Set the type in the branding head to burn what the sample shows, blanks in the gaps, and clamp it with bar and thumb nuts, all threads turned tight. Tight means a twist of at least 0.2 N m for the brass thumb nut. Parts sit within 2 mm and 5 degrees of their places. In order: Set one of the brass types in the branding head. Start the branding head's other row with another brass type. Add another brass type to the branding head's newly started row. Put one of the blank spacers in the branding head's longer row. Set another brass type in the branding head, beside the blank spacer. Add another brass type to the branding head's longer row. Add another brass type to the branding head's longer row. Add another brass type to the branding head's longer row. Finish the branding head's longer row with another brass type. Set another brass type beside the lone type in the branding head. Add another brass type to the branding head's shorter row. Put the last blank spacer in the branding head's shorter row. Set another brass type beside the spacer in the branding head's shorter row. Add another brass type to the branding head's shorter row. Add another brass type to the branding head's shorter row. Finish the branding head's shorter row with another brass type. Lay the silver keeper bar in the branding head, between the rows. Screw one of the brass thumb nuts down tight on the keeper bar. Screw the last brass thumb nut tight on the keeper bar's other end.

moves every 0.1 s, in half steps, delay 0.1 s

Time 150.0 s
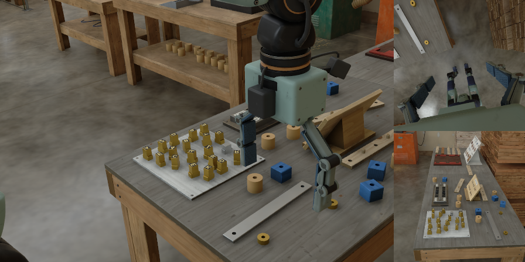C528 R524601392499600500557501418138e444511364

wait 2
B500501499
B499502498
B499504497
B498505497
B498506496
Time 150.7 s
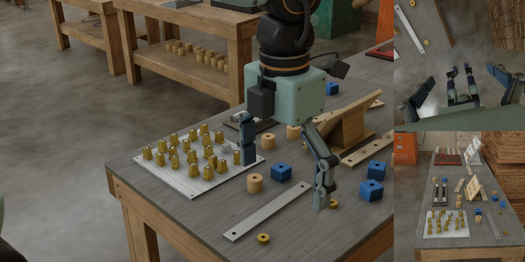C528 R524601392499600501557501418138e443511364

B497506495
B497508493
B497509492
B497510492
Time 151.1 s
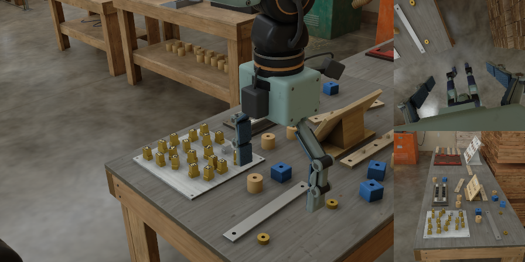C528 R522601392499600501555501417138e441511365

B496511492
B496512491
B495514489
B495515488
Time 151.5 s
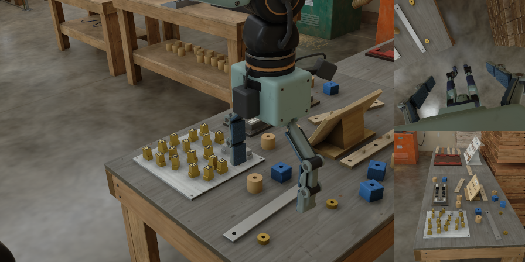C528 R519601392499600501553501415138e438511368

B495515487
B495516487
B494517486
B493519485
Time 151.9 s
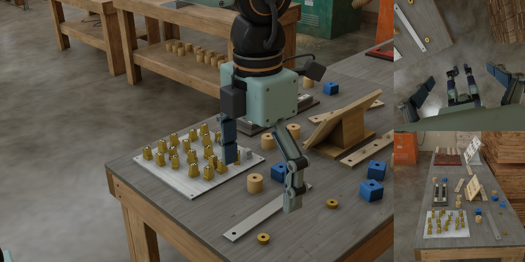C528 R515601392499600501550501413138e433511371

B493520485
B493521484
B493522483
B492523482
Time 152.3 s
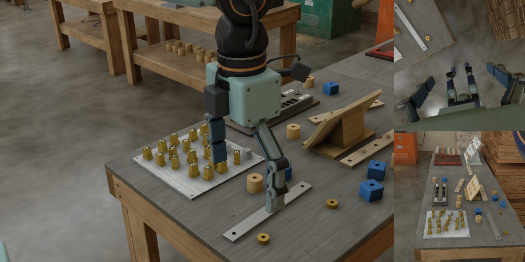C528 R510601393499600501546501411138e427511376

B492524481
B492524480
B492525480
B491526479
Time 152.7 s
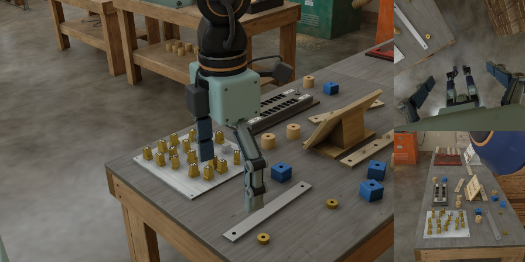C528 R504601395499600501541501409138e420511382

B491527479
B490528478
B490529477
B490530476
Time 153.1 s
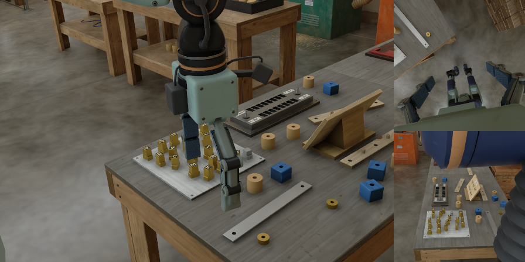C528 R497601397499600501535501406138e412511390

B490531476
B490531475
B490532475
B489533475
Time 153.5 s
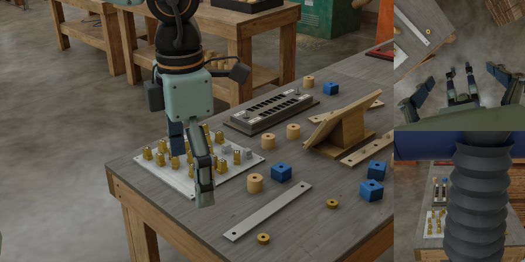C528 R489601400500600501528501404138e404511399

B489534474
B489534472
B488535472
B488536472
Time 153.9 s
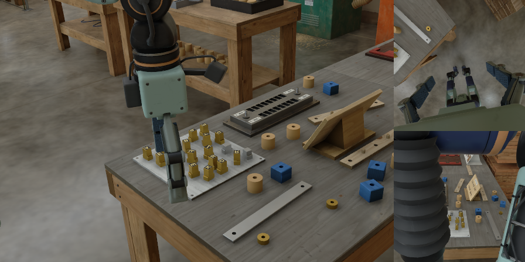C528 R481601403500600501520501402138e396511409

B488536472
B488537471
B488537470
B488538470
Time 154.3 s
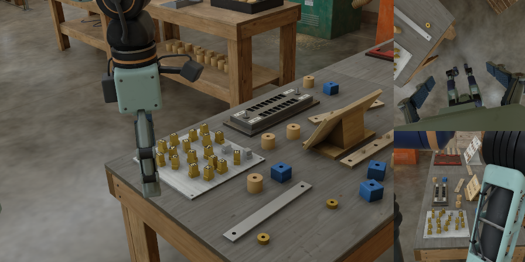C528 R473601408500600501511501401138e389511421

B488538470
B487539470
B487539469
B487539469
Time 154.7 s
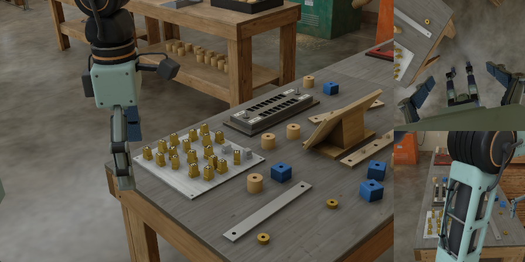C528 R464601414500600501502501400138e382511435

B487540468
B487541468
B487541468
B487541467
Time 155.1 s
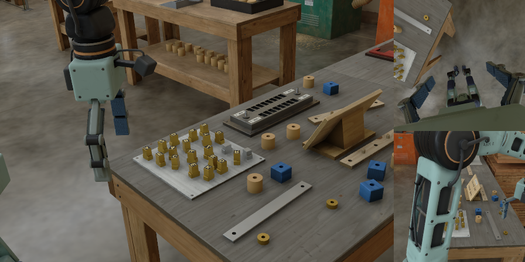C528 R456601421500600501493501400138e376511449

B487541468
B487541468
B486541468
B486542467
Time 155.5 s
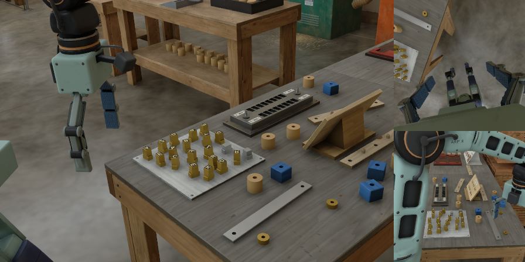C528 R449601428500600501483501401138e372511465

B486542466
B487542467
B487542467
B486542467
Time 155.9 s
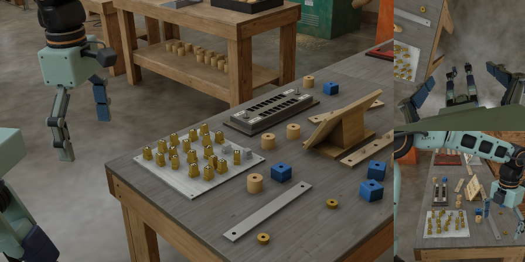C528 R441601437500600501473501404138e369511481

B486542467
B487542467
B487542467
B486542467
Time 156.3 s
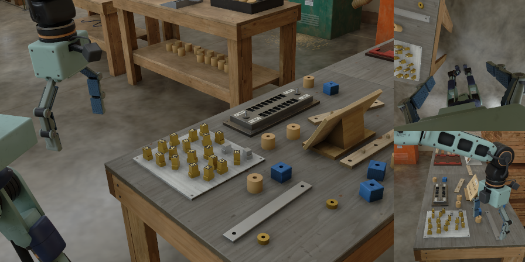C528 R435601447500600501464501407138e368511498

B486542467
B487542467
B487542467
B487541468
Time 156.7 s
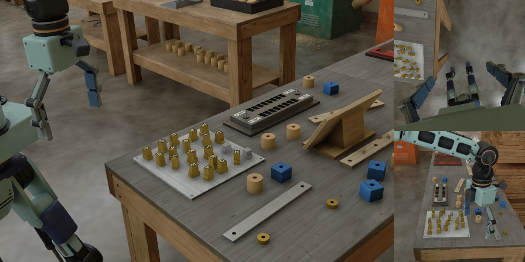C528 R430601456500600501454501411138e368511514

B486540468
B487540468
B487541468
B487541468
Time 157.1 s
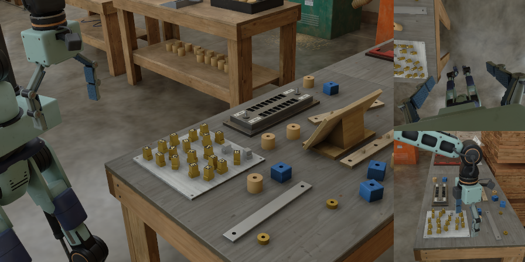C528 R426601466500600501446501416138e370511530

B487540468
B487539469
B487539469
B487539469
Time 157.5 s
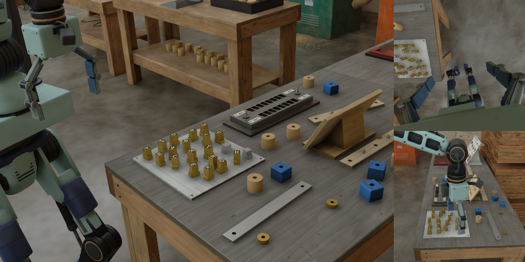C528 R423601477500600501438501422138e373511545

B488539469
B488538470
B488537471
B488536471
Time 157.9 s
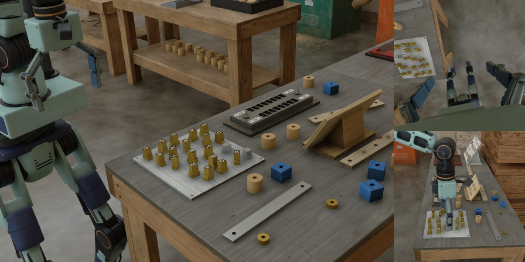C528 R422601487500600501431501428138e378511560

B488536472
B488536472
B489535473
B489534473
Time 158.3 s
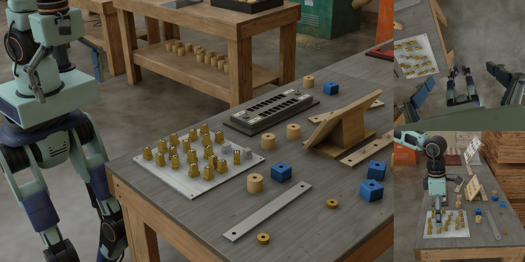C528 R421601496501600501425501434138e384511573

B489533474
B489532474
B490531475
B490531475
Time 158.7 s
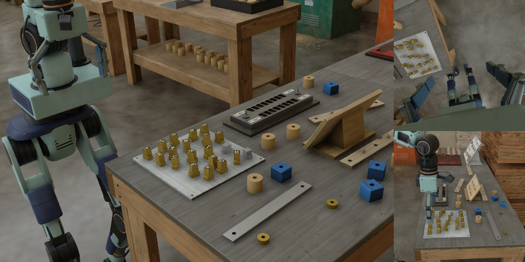C528 R420601505501600501420501440138e390511584

B490531476
B490530477
B490529477
B490527478
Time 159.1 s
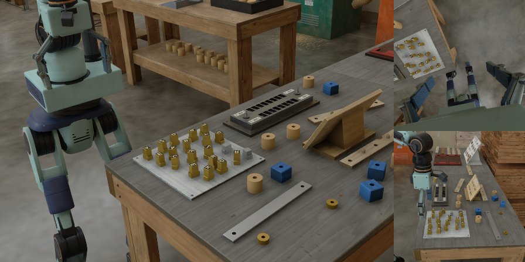C528 R421601513501600501416501446138e396511595

B491526479
B492526480
B492526480
B492525481
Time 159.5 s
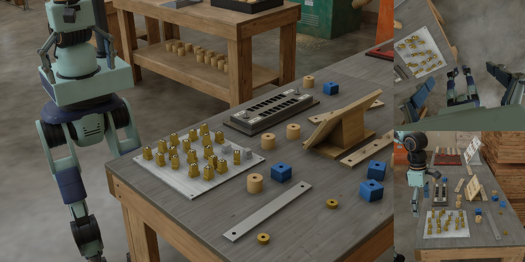C528 R422601521501600501412501452138e403511603

B492523481
B492522482
B492521483
B493520484
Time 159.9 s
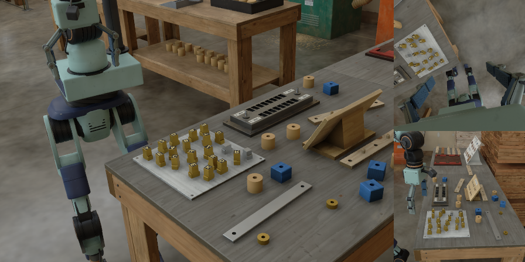C528 R423601527501600501410501457138e409511610

B494520485
B494519486
B494517486
B494516487
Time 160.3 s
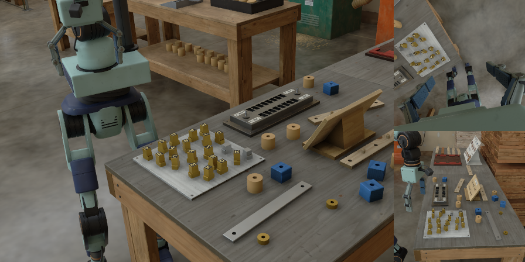C528 R425601532501600501408501461138e414511616

B495515488
B495514489
B495513489
B496512490
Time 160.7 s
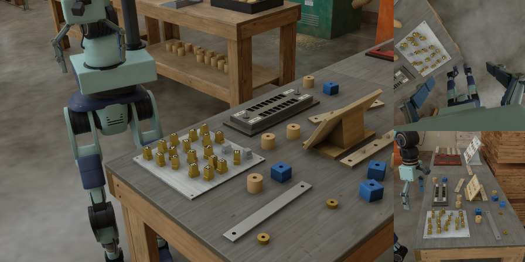C528 R426601536501600500406501465138e418511620

B496511491
B497510492
B497509493
B497508494
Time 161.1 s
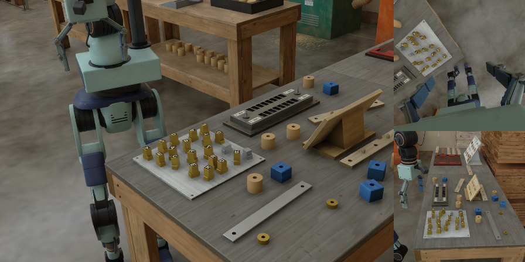C528 R427601539501600500406501467138e421511623

B497507495
B498505496
B499504497
B499503497
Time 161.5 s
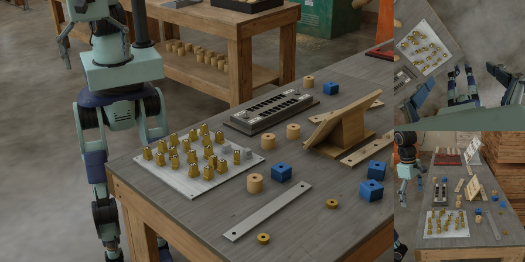C528 R427601541501600500405501469138e423511625

hold
hold
hold
hold
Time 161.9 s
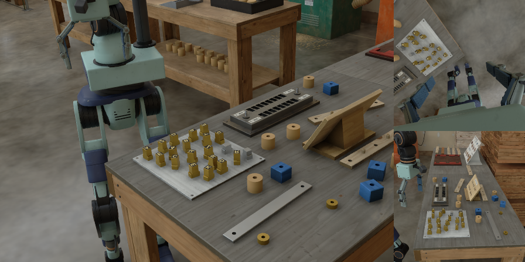C528 R427601541501600500405501469138e424511626

hold
R520516505500500500460
R542534511500500500460
R567554517500502500460
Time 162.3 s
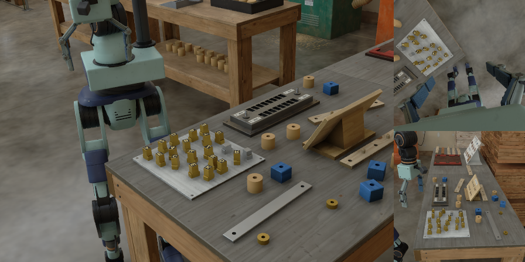C528 R430603542501600500405501469135e424511626

R583566521500504500460
R596576525500504500460
R596576525500502500460
R596576525498502499460
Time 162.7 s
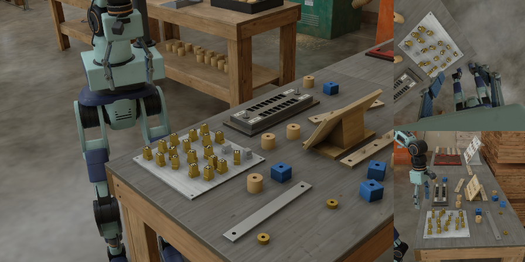C528 R449618546500600501404500472083e429512624

R596576525498504499460
R597576527499504498466
R598578525499504498500
R598578525500504500500
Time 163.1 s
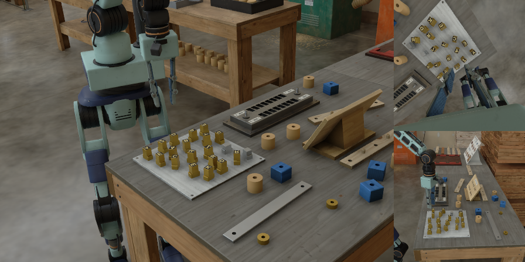C528 R469635552500600500403500474027e439516619

R596578525500504500500
R587574524499504498500
R574572519
R549560511
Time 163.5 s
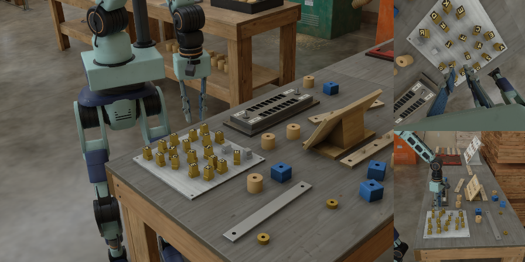C528 R489652557499600501403499477027e454523613

R524546506
R509526502
Re507504502
hold
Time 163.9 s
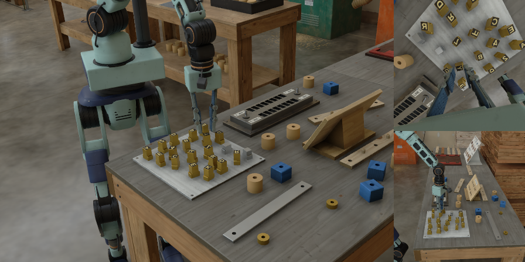C528 R495661558500600500403500477027e461529610

hold
hold
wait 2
R498506499
R496512495
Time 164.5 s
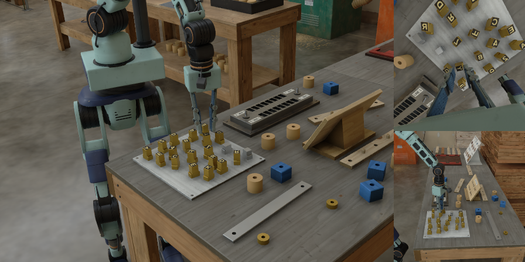C528 R494660558500600500403500477027e461529610

R497516497
R499516498
R500520500
R500522500
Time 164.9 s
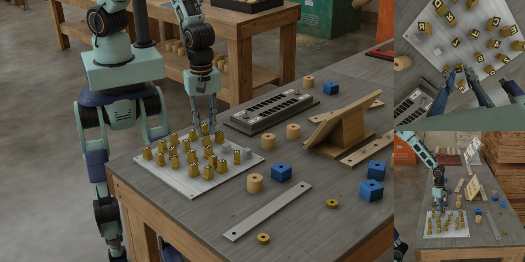C528 R494663557500600500403500477027e462530609

R500516500
R500508500
hold
hold
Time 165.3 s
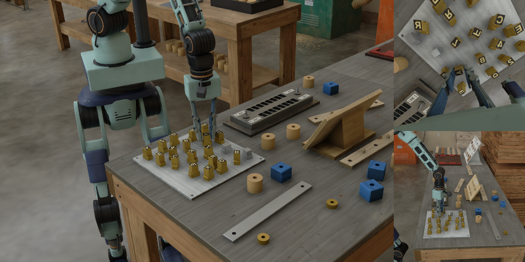C528 R494667557500600500403500477027e463532607

R500500500500500500486
hold
hold
hold
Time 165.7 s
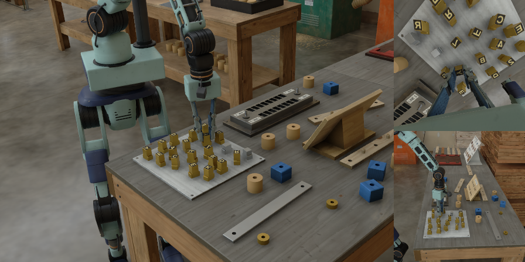C528 R494667557500600500403500477020e463532607

hold
hold
R500500500500500500492
hold
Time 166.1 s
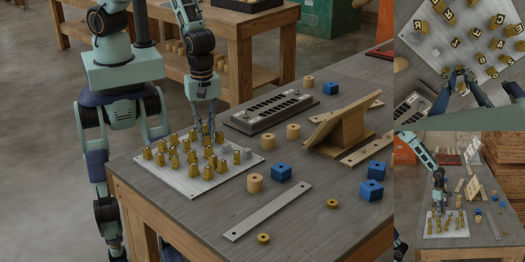C528 R494667557500600500403500477019e463532607

hold
R500490500
R500478500
R500458500
R502442501500498500500
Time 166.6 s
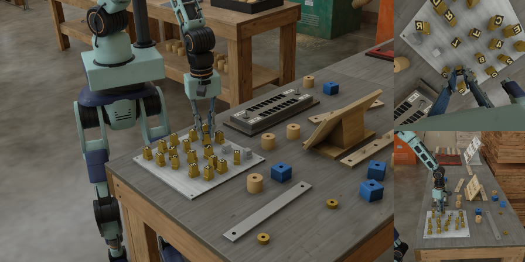C528 R494665557500600500403500477019e463531608

R514432515500490500500
R531434531500478500500
R554454553500456500500
R573478569501436502500
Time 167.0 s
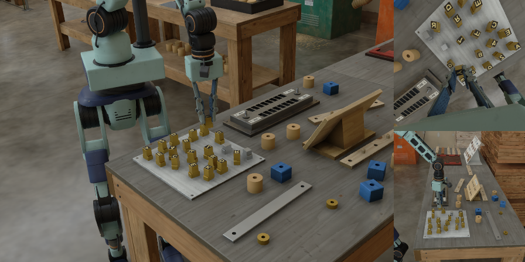C528 R497651560500600500405500469019e458525615

R579494576501428502500
R580498580500428500500
R578498578501428498500
R580500578502428499500
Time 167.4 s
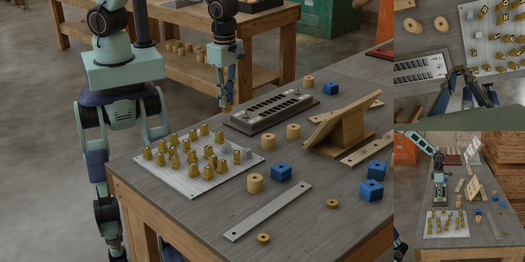C528 R514648576499600500432499426019e460524620

R580500578500428500500
R580500578499428498500
R578498578501428498500
R578498578502428499500
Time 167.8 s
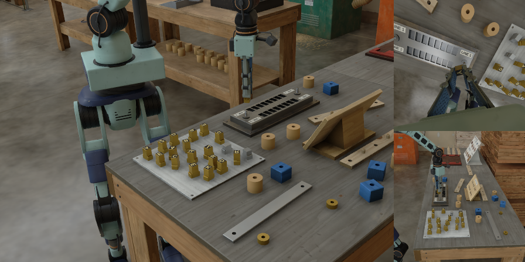C528 R531648593500600499481499402019e466527622

R580498578502428499500
R580498578499428498500e542530515
R580500578499432498500e545534519
R575506577499438498500e546538516
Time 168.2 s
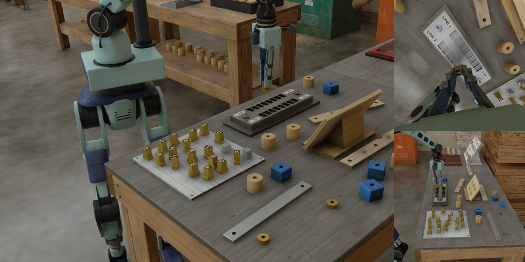C528 R548648610499600500535500406019e475533624

R560518558499460498500e541536514
R540528539501482498500
R518532520
R505532505
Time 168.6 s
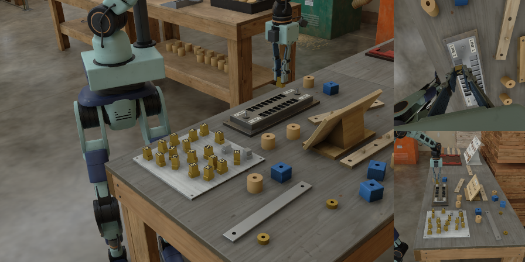C528 R561652623500600500563500422019e484541627

R500526500500500500500
R499518498
R499510498
R500504500
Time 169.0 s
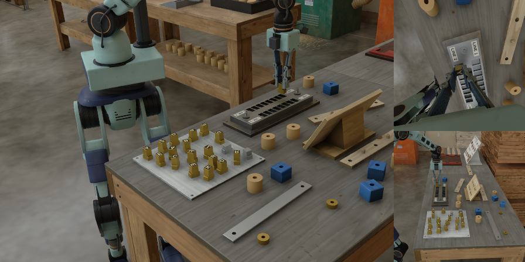C528 R562657623500600500563500422019e486544627

hold
R500500500
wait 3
R498502501
R498506501
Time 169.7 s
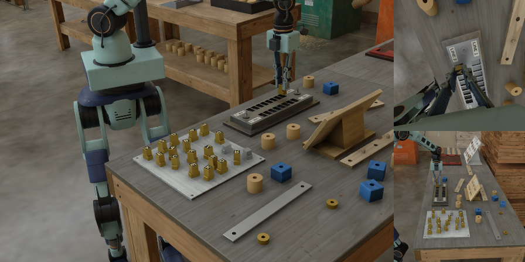C528 R562658623500600500563500422019e486545627

R500510500
R500510500
R500510500
R500510500
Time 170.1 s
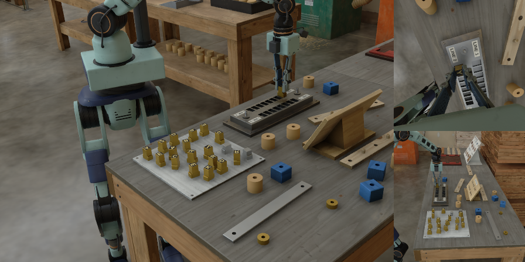C528 R562660623500600500563500422019e487545627

R500510500
R500508500
R500508500
R500506500
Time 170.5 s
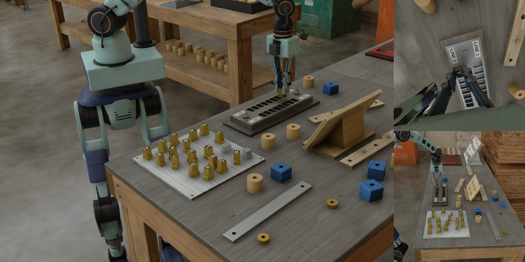C528 R562662623500600500563500422019e487546627

hold
hold
R500502500500500500510
R500502500500500500508
hold
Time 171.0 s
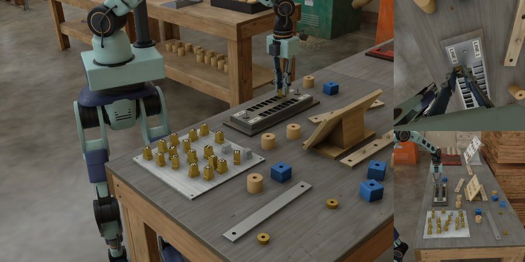C528 R562663623500600500563500422022e488547627

hold
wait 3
R500492500
R500484500
R500470500
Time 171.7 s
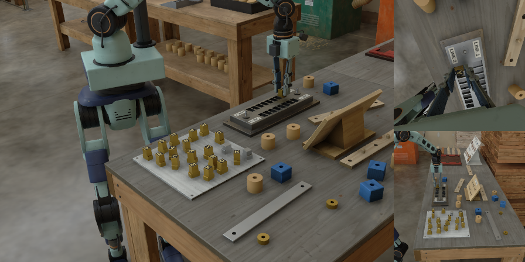C528 R562662623500600500563500422027e488546627

R495462495
R470466473500504500500
R439478446500508500500
R421486424500518500500
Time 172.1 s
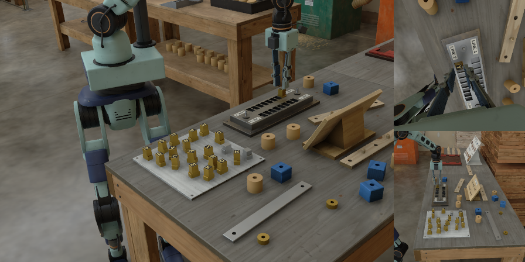C528 R559656621500600500562500421027e484542626

R410494415500528500500
R403500413501534502500
R403500411501536502500
R405500412501536502500
